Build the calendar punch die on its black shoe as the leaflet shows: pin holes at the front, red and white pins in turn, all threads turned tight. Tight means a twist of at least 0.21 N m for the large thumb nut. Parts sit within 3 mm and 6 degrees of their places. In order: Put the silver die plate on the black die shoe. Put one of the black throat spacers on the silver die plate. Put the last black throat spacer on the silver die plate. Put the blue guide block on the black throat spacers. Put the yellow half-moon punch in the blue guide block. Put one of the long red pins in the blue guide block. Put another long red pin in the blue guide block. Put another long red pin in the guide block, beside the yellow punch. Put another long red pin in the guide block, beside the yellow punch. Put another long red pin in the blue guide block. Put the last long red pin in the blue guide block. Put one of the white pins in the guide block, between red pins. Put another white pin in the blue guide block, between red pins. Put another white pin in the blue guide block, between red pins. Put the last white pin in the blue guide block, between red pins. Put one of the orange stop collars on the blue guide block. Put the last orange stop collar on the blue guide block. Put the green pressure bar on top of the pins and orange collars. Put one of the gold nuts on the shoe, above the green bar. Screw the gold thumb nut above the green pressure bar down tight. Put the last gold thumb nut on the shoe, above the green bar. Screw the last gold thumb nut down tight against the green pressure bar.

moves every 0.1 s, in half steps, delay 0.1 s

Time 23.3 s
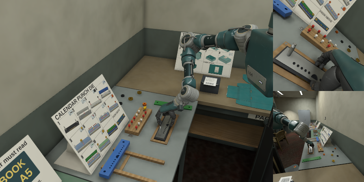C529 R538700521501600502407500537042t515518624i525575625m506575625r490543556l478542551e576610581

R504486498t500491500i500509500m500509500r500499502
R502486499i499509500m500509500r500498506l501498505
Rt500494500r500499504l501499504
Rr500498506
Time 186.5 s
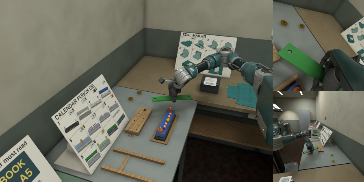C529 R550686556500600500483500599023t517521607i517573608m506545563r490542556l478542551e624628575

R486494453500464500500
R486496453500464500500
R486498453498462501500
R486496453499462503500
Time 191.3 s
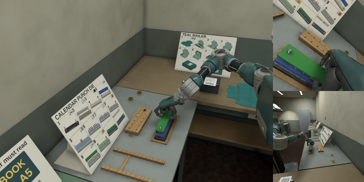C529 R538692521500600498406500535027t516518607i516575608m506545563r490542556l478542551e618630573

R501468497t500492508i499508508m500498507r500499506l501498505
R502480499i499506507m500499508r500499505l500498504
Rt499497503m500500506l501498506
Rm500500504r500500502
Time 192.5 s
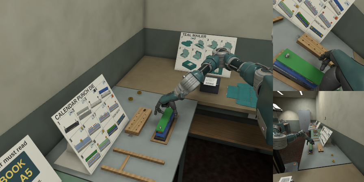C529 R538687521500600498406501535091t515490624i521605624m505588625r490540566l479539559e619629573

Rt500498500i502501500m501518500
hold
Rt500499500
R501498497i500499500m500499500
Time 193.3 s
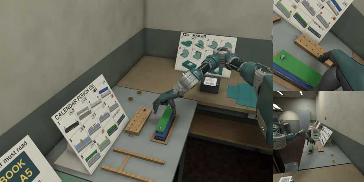C529 R536684527500600498406501535081t515498625i523593627m506594625r490541566l479539560e621627574

R469490586t500510500i500493499m500488500
R468494594t500511500i500490500m500490500
R467498596t500504500i500495500m500495500
R466498594t500503500i500496500m500498500
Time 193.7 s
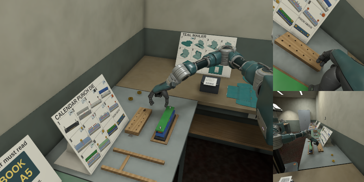C529 R529683547500600498406501535058t515510625i524584626m506582625r490541566l479539560e627626576

R466498594503502501500t500503500i500497500m500499500
R467498596t500499500i500500499
R465498597t500507499i500497499m500495499r500500499l500500499
R465498597t500502500i500499500m500499500r500499500l500501500e479496497
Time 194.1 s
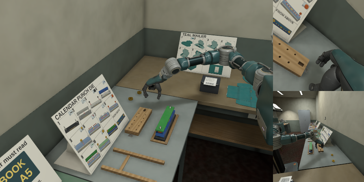C529 R521683568500600499407501536054t515511625i524582625m506580625r490541566l479539559e626626575

R466498594t500506499i500496500m500497499r500500499
R466496594t500499500i500500501m500502500r500500501l500500501
R466500594
R466502594i500501500
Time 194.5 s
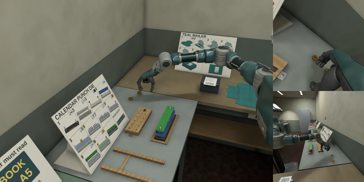C529 R513683589500600499407501536051t515514624i524581626m506580625r490540566l479539560e619626574

R468510589
R471520583t500499500
R475536568503502501500
R481550552
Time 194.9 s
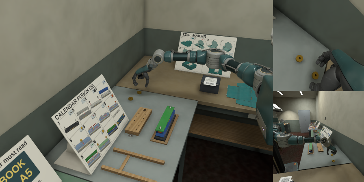C529 R507687607500600499407500536052t515513624i524581625m506580625r490540566l479539560e607630569

R489556532
R496554515
R499538503
R502516499
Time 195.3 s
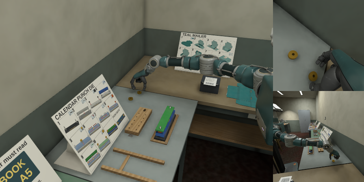C529 R505698612500600500407500537052t515513624i524581625m506580625r490540566l479539560e599636564

hold
hold
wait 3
R504494494
hold
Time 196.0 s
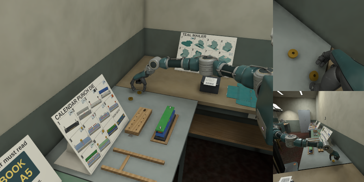C529 R505699612500600500407500537052t515513624i524581625m506580625r490540566l479539560e599636564

hold
hold
R506506495t500504500i500497500m500497500
R509514496t500505500i500495500m500495500
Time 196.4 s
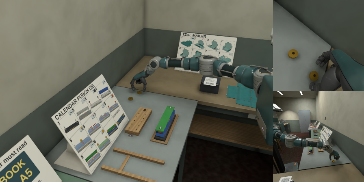C529 R505699612500600500407500537051t515514624i524580625m506580625r490540566l479539560e600636564

R508518498t500505500i500495500
R505516497t500504500i500495500m500496500
R502512495t500504500i500495500m500496500
R503506496t500504500i500495500m500496500
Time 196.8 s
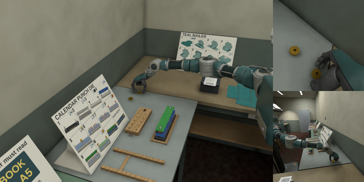C529 R506703612500600500407500537039t515519624i524573625m506574625r490540566l479539560e599638564

Rt500504500i500495500m500496500
Rt500504500i500495500m500496500
Rt500504500i500495500m500496500
Rt500504500i500495500m500496500
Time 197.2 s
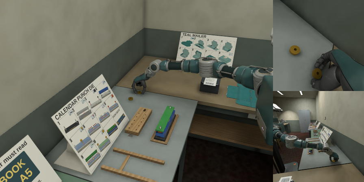C529 R506703612500600500407500537029t515524624i524567625m506569625r490540566l479539560e599639564

Rt500504500i500495500m500496500
Rt500504500i500495500m500496500
Rt500501500i500499500m501500500
R505494493t500507498i499498499m500498499r500500499l500500499
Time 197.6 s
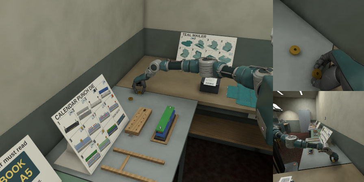C529 R506703612500600500407500537024t515525625i524564626m506566625r490540566l479539560e599639564

R513480480500498500500t501513497i499495498m500496498r500500497l501500497e523484515
R521466465500496500500t501515496i499493498m499494498e543470528
R536460442500492500500r500500497l501501497
R549462418500490500500i499492498m500492498r500500497l501500497
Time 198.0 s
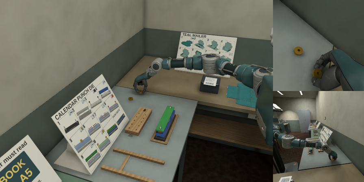C529 R510698606500600500406500534021t515528624i524563625m506566625r490540563l479539557e609633570

R556466406500488500500r500500497l500500498
R559468402500486500500t502513497m500492497r500500497l500500498
R558468400499484498500
R558468400497484499500r500501497l500501498
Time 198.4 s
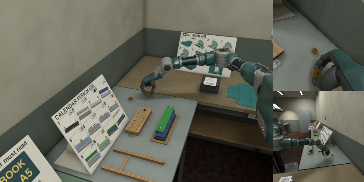C529 R522691586500600501403499524021t515528624i524562625m506565625r490540560l479540554e627628576

R557468401497486499500
R557468401500486500500
R557468401500486500500i499494498r500501498l500501498
R557470403499486498500
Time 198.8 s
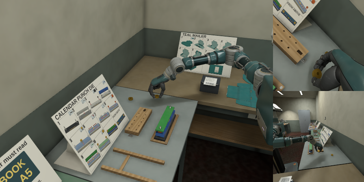C529 R533685566499600501401499515021t515527624i524562625m506565625r490541557l478541552e639626577

R556470404499484498500
R555470407499486498500t503515496r499502499
R546478420499488498500
R535488439499492498500
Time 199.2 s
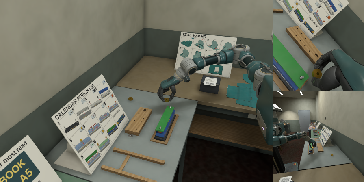C529 R544680547500600501400500505021t516528624i524562625m506565625r490543556l478541551e646625577

R519494466499494498500
R509498487
hold
hold
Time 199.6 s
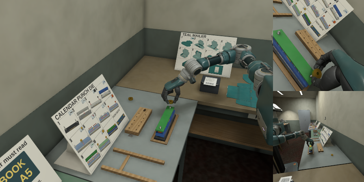C529 R547679543500600500400500502021t516528624i524563625m506565625r490543556l478541551e646625577

hold
hold
R499498498
R499500498
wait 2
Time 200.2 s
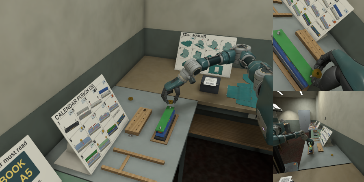C529 R547679543500600500400500502021t516528624i524563625m506565625r490543556l478541551e646625577

hold
R502500499
R502506499
R502510499
R502510499
R502508499
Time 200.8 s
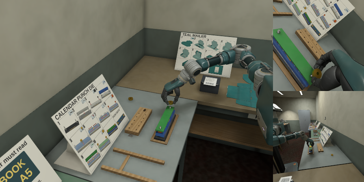C529 R547681543501600500400501502021t516528624i524563625m506565625r490543556l478541551e646625577

R502510499
R501510497
R501510497
R501510497
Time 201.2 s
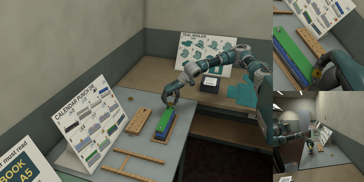C529 R547683543500600500400500502021t516528624i524563625m506565625r490543556l478541551e646626577

R501510497t501514496
R501510497
hold
R501502497
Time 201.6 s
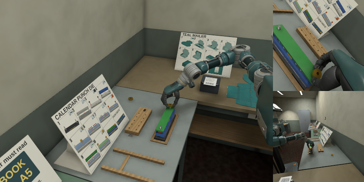C529 R547686544501600500400501502021t516527624i524562625m506565625r490543556l478541551e646626577

R501500497
hold
Rt501513496m500495498
Rt500506498i499498499m500498499
Rt500499500i500501500m500501500
hold
R504500498t500499500i500502500m500502500
Rt500498500i500502500m500502500
Rt500496500i500504500m500504500
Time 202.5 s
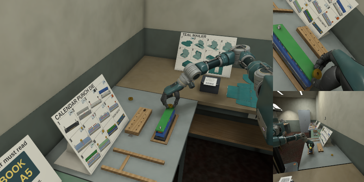C529 R547686544500600500400500502025t515525624i524564625m506567625r490543556l478541551e646626577

Rt500492500i500511500m500509500r500498504l500500503
R501498497r500499504l500499503
Rt500496500i500507500r500498507l501498506
Rr500500504l501499503
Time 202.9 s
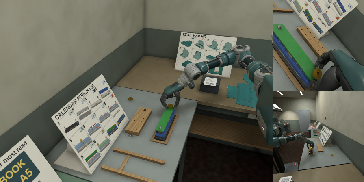C529 R547686544500600500400500502042t515518624i524575625m506575625r490542559l478541554e646626577

Rr500500503l500500503
Rr500500502l500500502
R505498497r500500502
R513498498r500500502
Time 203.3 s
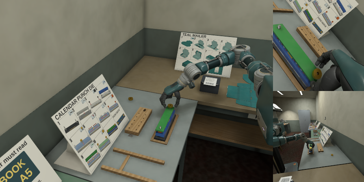C529 R547686544500600500400500502044t515517624i524576625m506576625r490541564l478540558e646626577

R520498508l501500501
R524500522r500499501
R525500528r500499501
R527500527i499498500l500499501
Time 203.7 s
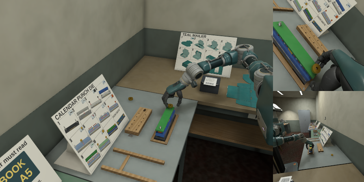C529 R551686547500600500400500502047t515517624i525582625m506576625r490540566l479540559e652625577

R532500516500502500500i498494500
R536500500i498490500
R534500483i499488499
R526500467i500486499
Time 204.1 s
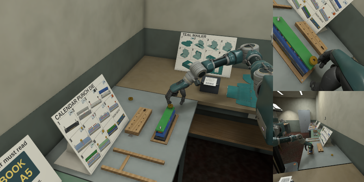C529 R557686550500600500400500504046t515517624i521580626m506576625r490540566l479539560e659624576

R516500455i501490499
R503500452i502496500
R496500460i502502500
R493502459i502505501m501504502
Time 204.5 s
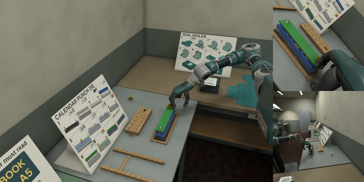C529 R559686542500600500400500504038t515517624i523571625m505571623r490540566l479539560e657624576

R483504464i501505501m502507503
R473504476m502508503
R467504492m502509502
R467502509i500501500m501508502
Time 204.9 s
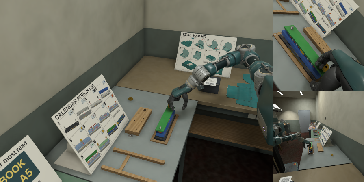C529 R554686537500600500400500503044t515517624i524575626m507577626r490540566l479539560e650625577

R477500522m500505501
R489498528m499500500
R497498530m499497499
R501498533m499495499
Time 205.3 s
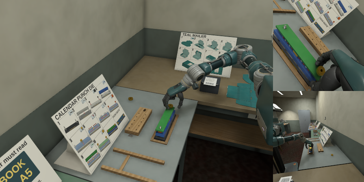C529 R550686543500600500400500503047t515517624i524576626m507581627r490540566l479539560e649626577

R509500531m499494499
R517500530m499497499
R527500523i499495499
R536500509i498492499
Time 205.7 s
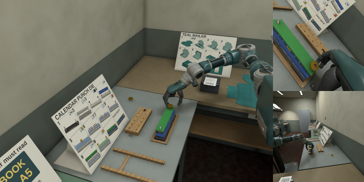C529 R553686549500600500400500503048t515517624i525584626m506576625r490540566l479539560e655624576

R536500491i498489499
R532500474i499487499
R520500459i501488499
R510500453
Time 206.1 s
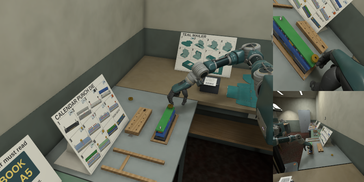C529 R559686547500600500400500504041t515517624i522571624m506576625r490540566l479539560e659623576

R500502455i502500500
R497502457i501505501m501502501
R487502460i501506501m502506502
R477504467m502508503
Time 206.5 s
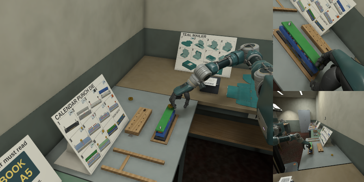C529 R558686539500600500400500503040t515517624i524574625m505570624r490540566l479539560e655624576

R470504484m502510502
R467504501m501510502
R472502516m501508501
R482500527m500504501
